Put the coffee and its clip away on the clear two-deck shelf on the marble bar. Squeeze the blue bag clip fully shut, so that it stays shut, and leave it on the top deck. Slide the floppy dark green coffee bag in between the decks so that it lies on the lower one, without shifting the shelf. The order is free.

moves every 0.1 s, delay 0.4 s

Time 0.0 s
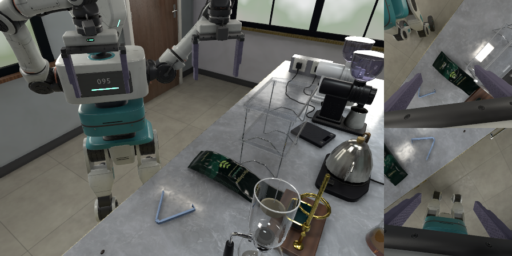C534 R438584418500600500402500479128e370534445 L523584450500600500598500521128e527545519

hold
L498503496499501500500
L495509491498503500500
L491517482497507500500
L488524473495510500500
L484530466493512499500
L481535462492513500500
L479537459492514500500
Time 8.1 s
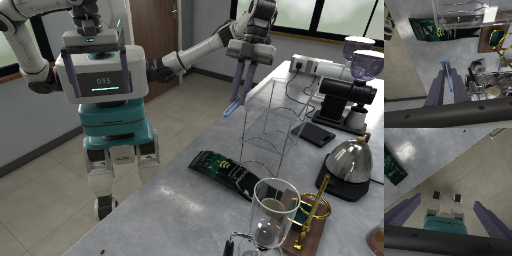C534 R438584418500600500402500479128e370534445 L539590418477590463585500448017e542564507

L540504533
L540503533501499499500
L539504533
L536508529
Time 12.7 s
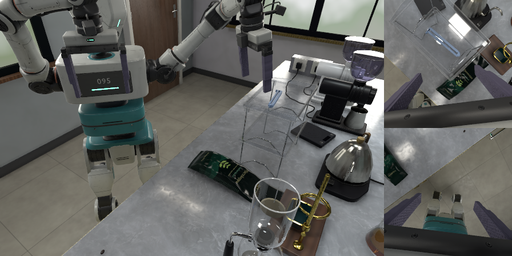C534 R438584418500600500402500479128e370534445 L554584440524597504528497404128e528545507

L480493487498518483500e496497509
L480493487497519484500e503502507
L480493486496519484500e503503509
L480493486495518484500
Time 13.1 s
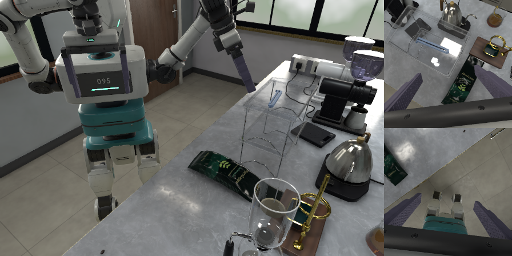C534 R438584418500600500402500479128e370534445 L546582435549587497498497400128e523541510

L479492486494518484500
L480493487494517486500e509508506
L482493489495515488500e512511502
L487496491497511491500e507506501
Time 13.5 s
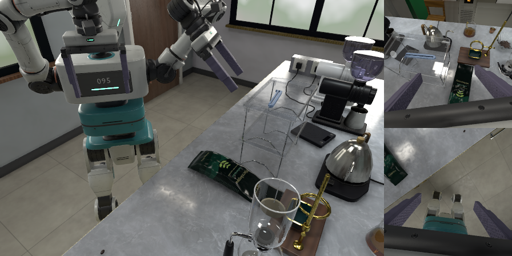C534 R438584418500600500402500479128e370534445 L538579430566571476469497405128e523541514

L491497494498508494500
L495498497498504497500
hold
hold
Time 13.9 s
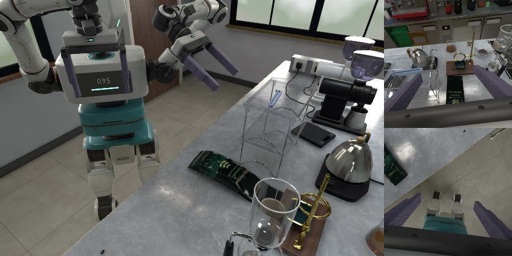C534 R438584418500600500402500479128e370534445 L529575424571553453446499416128e525543517

L500500500
hold
R500502500 L500502500
R500507500e500506500 L500506500e500506500
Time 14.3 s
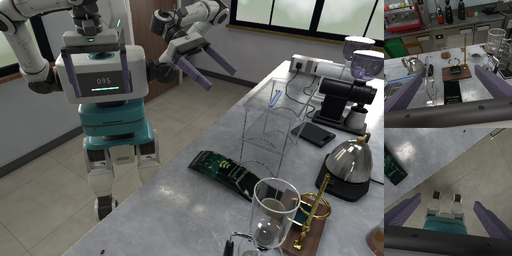C534 R438584418500600500402500479128e370534445 L526574422570547447440500420128e526544517

R500512500e500512500 L500512500e500512501
R500515500e501517500 L500516500e500517501
R500518500e500519500 L500519500e500519500
R500523500e499521500 L500522500e500521500
R500527500e498521499 L500526500e501522500
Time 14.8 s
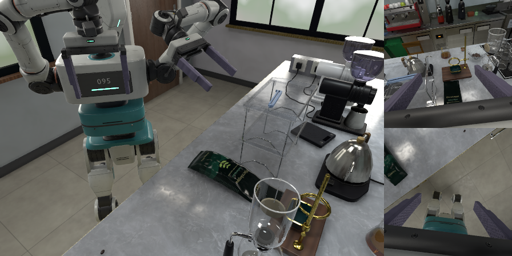C534 R438584418500600500402500479128e370535445 L526575423570547447440500420128e526545517

R500524500e499521499 L500524500e501521500
R500521500e500520499 L500522500e500521500
R500520500e500520500 L500521500e500520500
R500519500e500520500 L500519500e500520500
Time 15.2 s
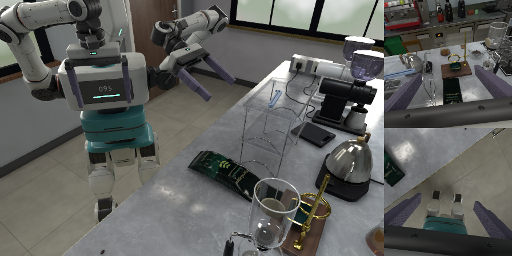C534 R438592418500600500402500479128e370543445 L526583423570547447440500420128e526553517

R500519500e500520500 L500519500e500520500
R500519500e501520500 L500519500e500520500
R500520500e500520500 L500520500e500520500
R500520500e500520500 L500520500e500520500
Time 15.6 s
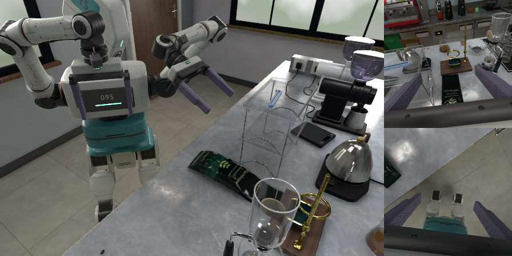C534 R438604418500600500402500479128e370552445 L526594423570547447440500420128e526562517

R500521500e500520500 L500521500e500520500
R500520500e500520500 L500520500e500520500
R500519500e500520500 L500519500e500520500
R500519500e500520500 L500520500e500520500
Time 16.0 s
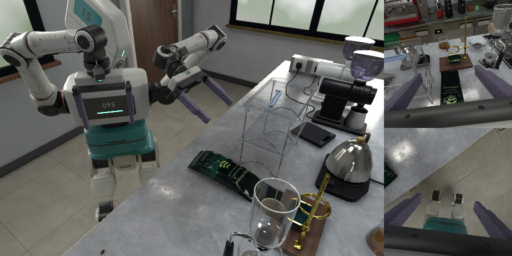C534 R438611418500600500402500479128e370561445 L526602423570547447440500420128e526571517

R500519500e500520500 L500519500e500520500
R500520500e500520500 L500519500e500520500
R500520500e500520500 L500520500e500520500
R500520500e500520500 L500521500e500520500
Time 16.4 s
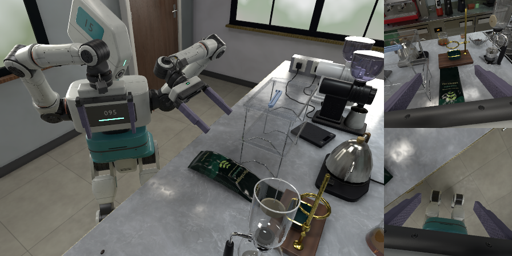C534 R438621418500600500402500479128e370570445 L526612423570547447440500420128e526580517

R500519500e500520501 L500520500e500520501
R500520500e500520501 L500519500e500520501
R500519500e500520500 L500519500e500520500
R500519500e500520500 L500519500e500520500
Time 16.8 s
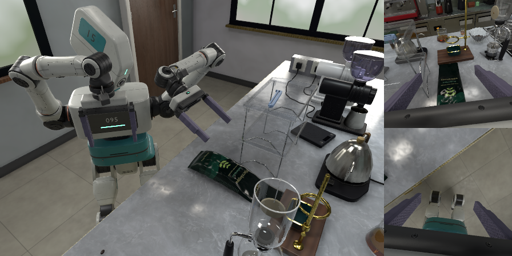C534 R438630418500600500402500479128e370579445 L526621423570547447440500420128e526589517

R500520500e500520500 L500520500e500520500
R500520500e500520500 L500519500e500520500
R500516500e501520501 L500516500e499520501
R500511500e502517501 L500512500e499517501
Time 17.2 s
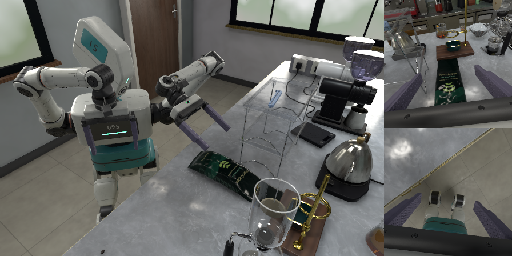C534 R438638418500600500402500479128e370588445 L526628423570547447440500420128e526598517

R500507500e501510501 L500507500e499510501
R500503500 L500502500
hold
hold
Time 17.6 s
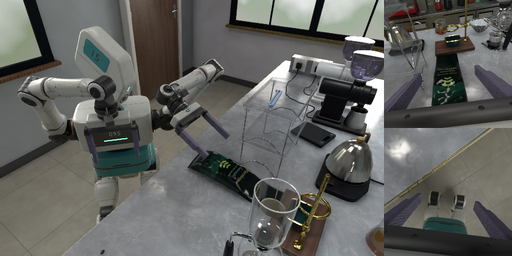C534 R438647418500600500402500479128e370597445 L526638422570547447440500420128e526606517

hold
L505506498
L511511495
L518518491
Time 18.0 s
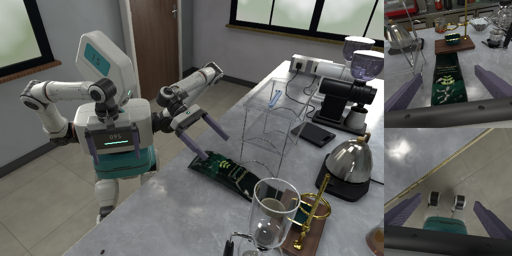C534 R438648418500600500402500479128e370599445 L526639423570547447440500420128e525609518

L522523488
L521527489500501500500
L518529491
L511527495
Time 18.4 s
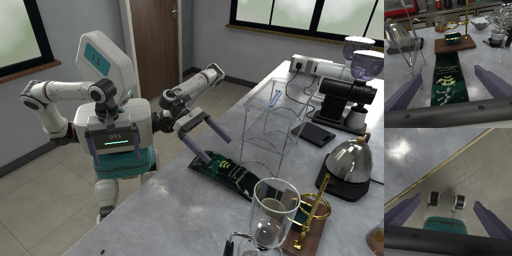C534 R438649418500600500402500479128e370599445 L530642421570547447440500420128e527610517

L505525497
L502521499
L500519500e505505493
L500517500e504505493
